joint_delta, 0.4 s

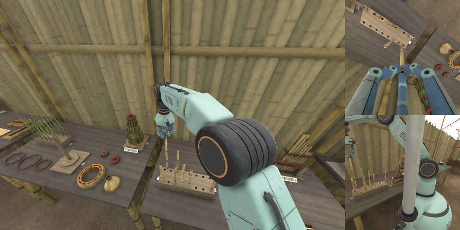R joints -36 37 58 -3 80 -53, 502 352 417, 0 1 -100, 1 100 1, 6, tips 0 -12 146, 9 6 146, -8 5 146. Torso joints 303. Base. Head 11 34. Camera 58 227 854, 82 16 -56, 19 -98 0

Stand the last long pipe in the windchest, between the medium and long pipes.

R558361710504428467502t500517490i478487483m523488483
